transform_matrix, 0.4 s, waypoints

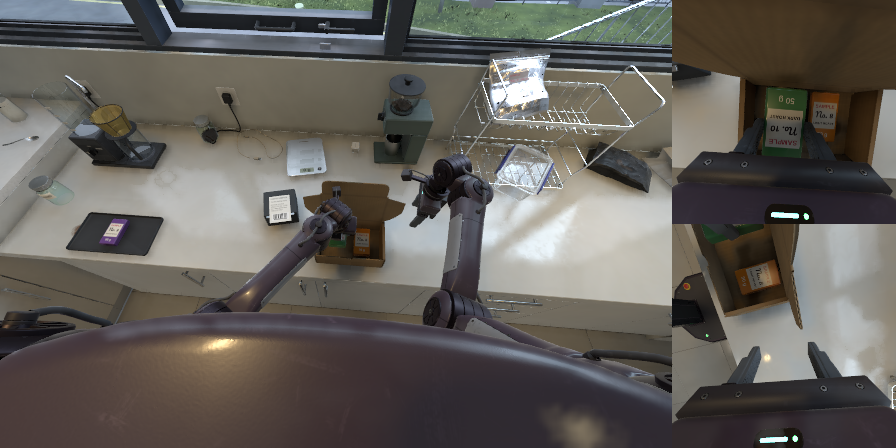R 551 -207 182, 3 14 -99, 99 -16 1, 67. L 509 29 104, 27 -1 -96, -1 -100 1, 57. Base. Camera 122 4 839, 49 4 -87, 8 -100 0
right matrix: 0.157 0.987 0.029 0.551 0.977 -0.160 0.140 -0.207 0.143 0.006 -0.990 0.182; gripper: 0.067
left matrix: 0.963 -0.008 0.271 0.509 -0.005 -1.000 -0.014 0.029 0.271 0.012 -0.963 0.104; gripper: 0.057
base: 0.000 0.000 0.000

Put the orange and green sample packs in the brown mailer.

right matrix: 0.000 1.000 -0.008 0.582 0.985 0.001 0.170 -0.209 0.170 -0.008 -0.985 0.191
left matrix: 0.967 -0.003 0.256 0.516 -0.003 -1.000 -0.002 0.026 0.256 0.001 -0.967 0.039; gripper: 0.053
